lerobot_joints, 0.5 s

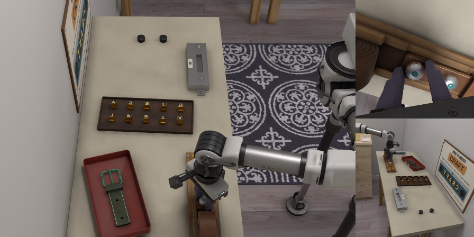R joints -91 109 90 110 73 84 -52, 623 257 822, 0 0 -100, 55 -84 0, 32. Torso joints 480. Camera 757 931 1990, -5 -63 -78, -100 5 3
{"j1.pos": -90.6, "j2.pos": 108.6, "j3.pos": 90.0, "j4.pos": 110.5, "j5.pos": 72.5, "j6.pos": 83.6, "j7.pos": -52.3, "grip.pos": 29, "t1.pos": 480.0}

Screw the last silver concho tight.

{"j1.pos": -90.8, "j2.pos": 109.3, "j3.pos": 90.3, "j4.pos": 110.6, "j5.pos": 71.9, "j6.pos": 82.7, "j7.pos": -120.5, "grip.pos": 29, "t1.pos": 479.3}
